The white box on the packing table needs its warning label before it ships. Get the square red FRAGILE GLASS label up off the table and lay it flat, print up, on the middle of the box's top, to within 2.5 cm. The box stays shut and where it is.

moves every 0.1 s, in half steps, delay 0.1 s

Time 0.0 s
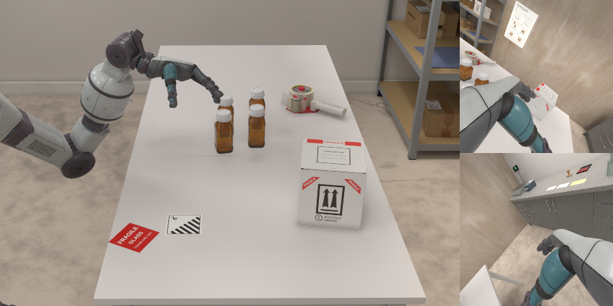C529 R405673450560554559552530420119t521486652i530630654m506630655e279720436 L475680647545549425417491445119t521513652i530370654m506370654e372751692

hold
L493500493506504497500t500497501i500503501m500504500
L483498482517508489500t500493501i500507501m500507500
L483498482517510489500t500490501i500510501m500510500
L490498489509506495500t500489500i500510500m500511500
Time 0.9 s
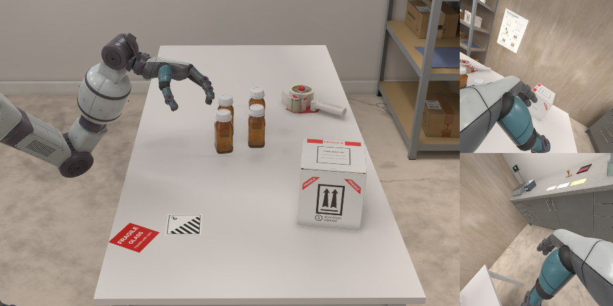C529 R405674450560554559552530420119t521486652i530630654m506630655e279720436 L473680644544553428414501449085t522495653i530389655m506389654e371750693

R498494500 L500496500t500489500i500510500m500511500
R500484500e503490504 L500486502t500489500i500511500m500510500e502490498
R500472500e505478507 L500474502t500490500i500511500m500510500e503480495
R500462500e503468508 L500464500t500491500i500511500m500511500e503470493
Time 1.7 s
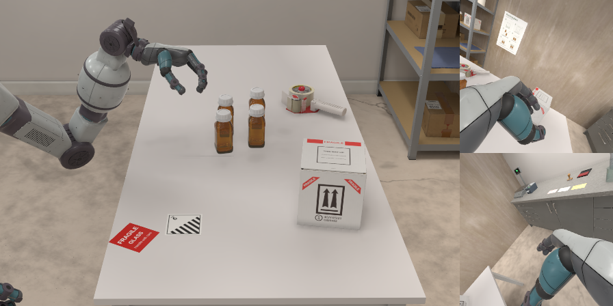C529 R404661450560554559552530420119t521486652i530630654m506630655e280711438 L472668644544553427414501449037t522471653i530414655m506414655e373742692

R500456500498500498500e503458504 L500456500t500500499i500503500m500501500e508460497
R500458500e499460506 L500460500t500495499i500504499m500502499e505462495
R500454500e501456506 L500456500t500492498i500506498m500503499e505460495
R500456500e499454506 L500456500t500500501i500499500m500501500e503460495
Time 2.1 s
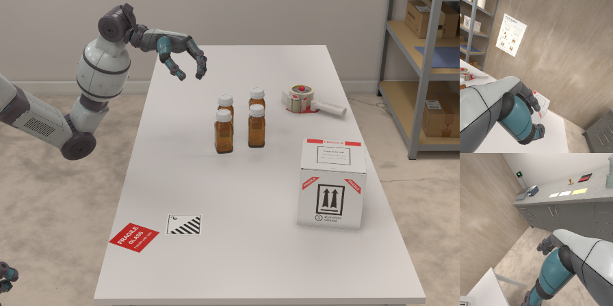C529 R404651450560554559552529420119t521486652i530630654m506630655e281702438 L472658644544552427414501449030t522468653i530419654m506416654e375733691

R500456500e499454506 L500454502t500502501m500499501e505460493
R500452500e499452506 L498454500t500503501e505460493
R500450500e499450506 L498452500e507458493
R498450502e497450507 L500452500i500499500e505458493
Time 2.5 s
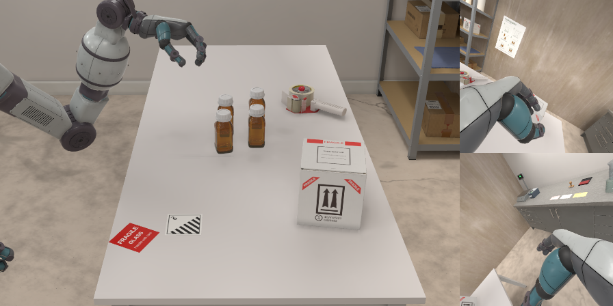C529 R405641450560554559552529420119t521486652i530630654m506630655e281692440 L472648644544552427414501449031t521468653i530417655m506416655e376725690

R498452502e495450509 L500452502e505458493
R500454500e495450509 L500454500498500500500e501458492
R500452500e496450511 L498454500e502460490
R500452500e496448511 L500452500e502458490
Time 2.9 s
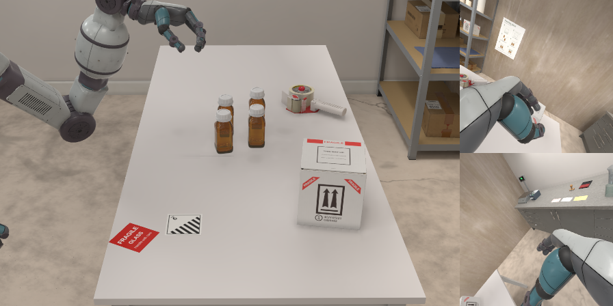C529 R404632450560554559552529420119t521486652i530630654m506630655e281682441 L472640645544552427414501449031t521468653i530416655m506416655e377716688

R500452500e494448513 L500452502e504458489
R500456500e492450515 L500456500e502458488
R500460500e490452518 L500458500e500460486
R500468500e487454520 L500464500502498500500e498464484
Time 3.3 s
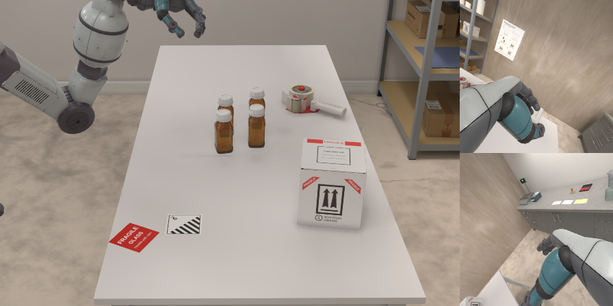C529 R404621450560554559552529420119t521486652i530630654m506630655e280671444 L472629645544552427414501449031t521468653i530416655m506416655e378707686

R502480500e483460523 L500474500e491470481
R502496498500500502500e489476520 L502488498502500502500e493482483
R502506498502500502500e496494513 L502498498e498492488
R502512498e501506506 L502504498e501500496
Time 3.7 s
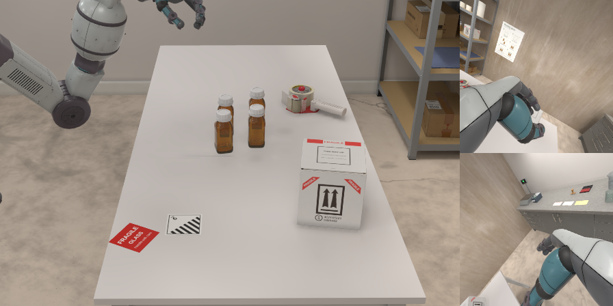C529 R404617450560554559553530420119t521486652i530630654m506630655e277663448 L472624644544553427414501449031t522468653i530416655m506416655e377701682

Le504500499
hold
hold
hold
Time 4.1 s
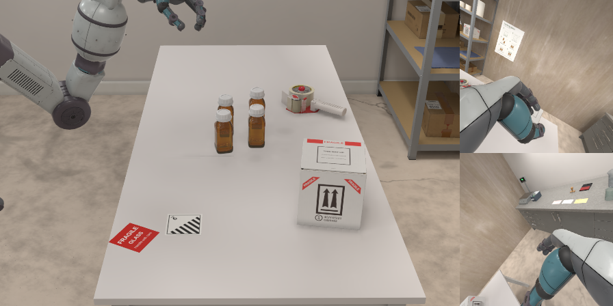C529 R405619450559554560552531420119t521486652i530630654m506630655e277664449 L473625644544553428414501449031t521468653i530416655m506416655e377701682

L502500500
L506504497502498502500
L509510495504496501500
L515514492504494501500e494496513
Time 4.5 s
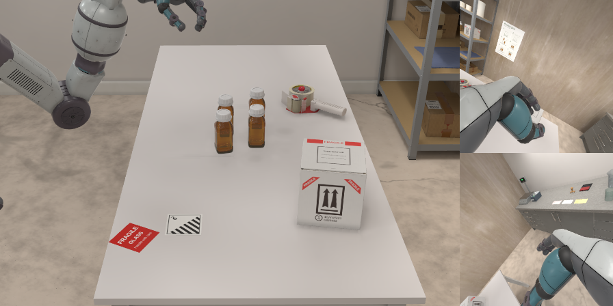C529 R405619450559554560552531420119t521486652i530630654m506630655e277664449 L473626644544554428414501448031t521468653i530416655m506416655e377701682

R500498500 L518522487507492503500e490494518
L522528487508490503500e489492522
L526534484510488502500e486492526
L528542484512486502500e484490531
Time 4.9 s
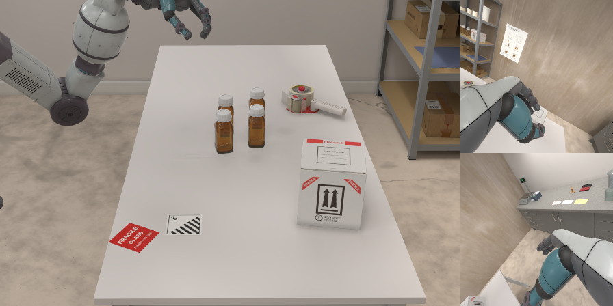C529 R405618450560554560552530420119t521486652i530630654m506630655e277663449 L477630642547558433417502444031t522468653i530416655m506416655e376699685

L528546486516484500500e481488533
L527550488518484497500e477486538
L523552493520484497500e478484540
L519554495521486495500e476480542
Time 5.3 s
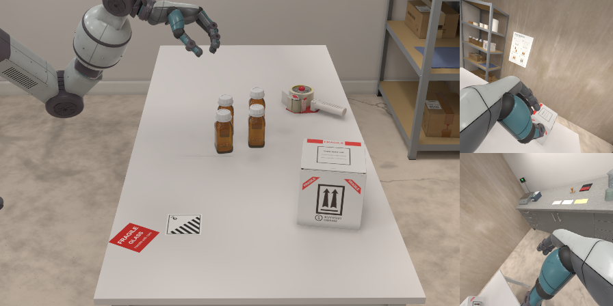C529 R405619450559554560552530420119t521486652i530630654m506630655e277663449 L484641639554565447425509435031t522468653i530416655m506416655e372697692

L518554497523488493500e472478545
L514556500525488490500e473474549
L510556501527490490500e473472549
L506558497527494488500e473468549
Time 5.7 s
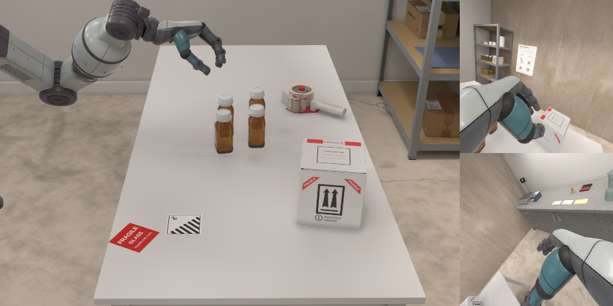C529 R405619450559554560552530420119t521486652i530630654m506630655e277663449 L487653640562570464432525431031t521468653i530416655m506416655e367692701

L501558496528496486500e473464549
L495564493529500488500e471462549
L488564490530504487500e473460547
L482564485530508485500e474456546
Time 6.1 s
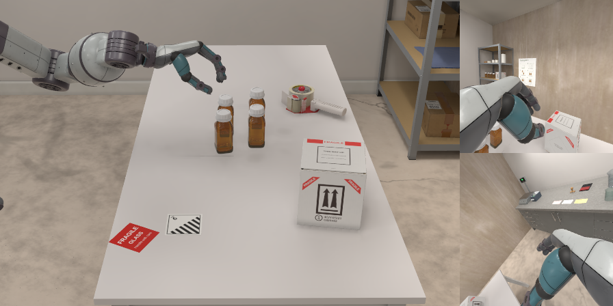C529 R405619450560554560552530420119t521486652i530630654m506630655e277664449 L488666640568570480436545437031t521468653i530416655m506416655e361685711

L475572479528512486500e476454546
L468574476529516488500e478452544
L460574474529520490500e480450541
L451578473527522490500e482450539
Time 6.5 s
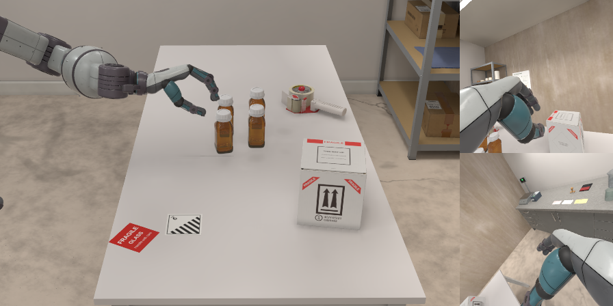C529 R405619450560554560552530420119t521486652i530630654m506630655e277664449 L483678637573567488437561452031t521468653i530416655m506416655e356676721

L445580472525524492500e485450537
L439580473523528495500e485448535
L431582474522530497500e488448530
L424584475520530499500e488450530
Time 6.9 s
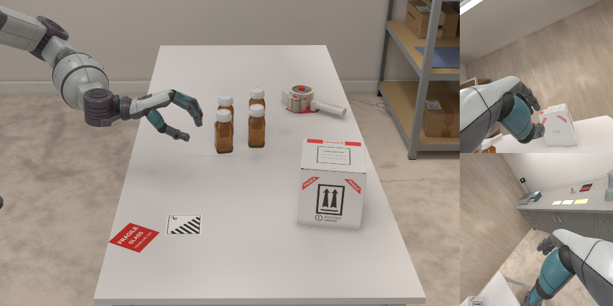C529 R405618450560554560552530420119t521486652i530630654m506630655e277663449 L472694631576564488435572476031t522468653i530416655m506416655e353665728

L420580477518530501500e492452525
L418576482517530504500e493452523
L417574486515530506500e497450523
L416570490513528508500e496458517
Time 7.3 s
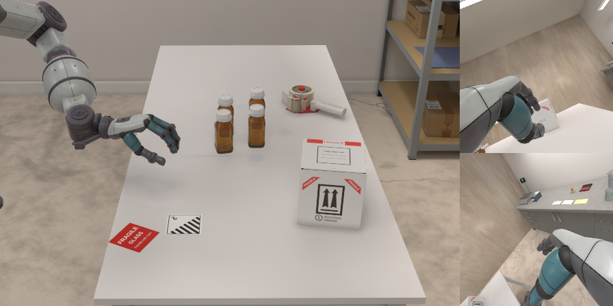C529 R405618450560554560552530420119t521486652i530630654m506630655e277663449 L453713626572566481433574504031t522468653i530416655m506416655e351656734

L418564492513526508500e499458518
L422556495511524506500e498464514
L427550499509522507500e502466512
L435542499507518507500e502470512
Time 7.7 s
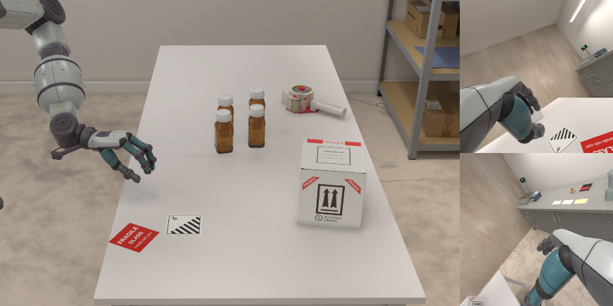C529 R405619450559554560552530420119t521486652i530630654m506630655e277664449 L436726624565572475432570522031t521468653i530416655m506416655e350648737

L443536500507516507500e501474510
L454526501505514507500e503478506
L462522504503510506500e501482506
L478512501501506504500
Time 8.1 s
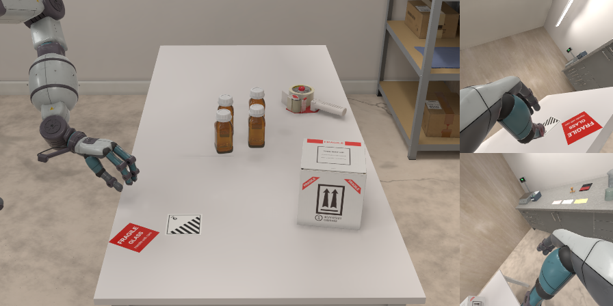C529 R405619450559554560552531420119t521486652i530630654m506630655e277664449 L425733624559575472432566532031t521468653i530416655m506416655e350643738

L486510502503504504500
hold
hold
hold
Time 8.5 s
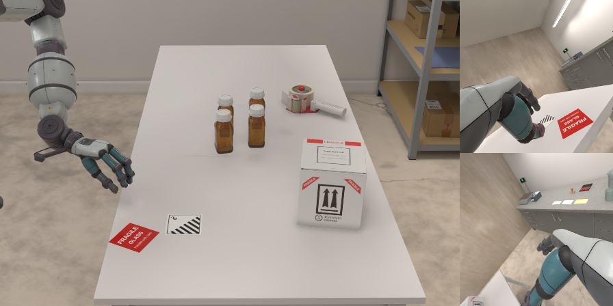C529 R405618450560554560552530420119t521486652i530630654m506630655e277663449 L421734624557577471432564535031t521468653i530416655m506416655e351641739

L502516490497500494500
L504532475495500491500
L506552461492500485500e482592472
L507558452491500483500e478606461
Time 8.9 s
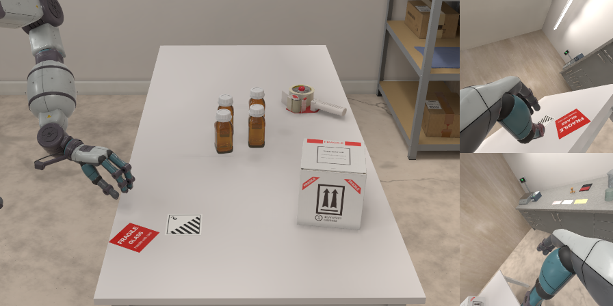C529 R405619450559554560552530420119t521486652i530630654m506630655e277663449 L422739621561573469435568534031t522468653i530416655m506416655e349648737

L506554459492500485500e478594461
L504538469495500491500e488562471
L502520484
hold
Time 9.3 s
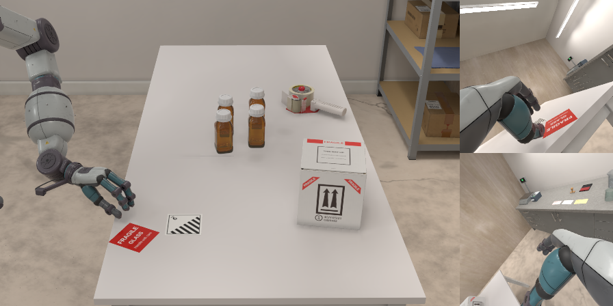C529 R405618450560554560552530420119t521486652i530630654m506630655e277663449 L423748613568565466442576530031t522468653i530416655m506416655e345667730

L500500500498502500500
hold
L500500502500500500500
R500500500
